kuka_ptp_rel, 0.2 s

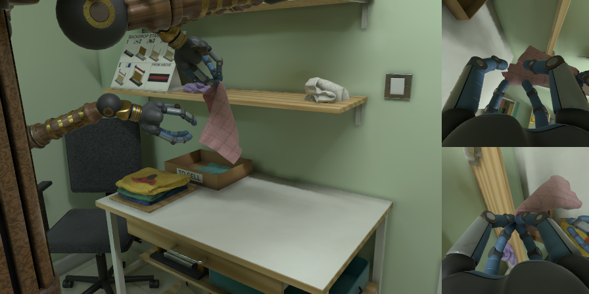R joints 25 101 -95 122 56 -101 -19, 684 -46 479, 66 -25 -71, -23 83 -50, 3, tips 0 -13 177, 12 2 176, 0 10 175, -9 -1 174. L joints 83 38 -118 135 8 -47 -107, 614 34 311, 77 -52 -37, 62 44 65, 52, tips 0 36 179, 36 0 179, 0 -36 179, -36 0 179. Torso joints 451. Base. Camera -358 -874 617, 76 59 -28, 61 -79 -4

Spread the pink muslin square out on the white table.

R: GRIP(0.0)
L: GRIP(51.8)
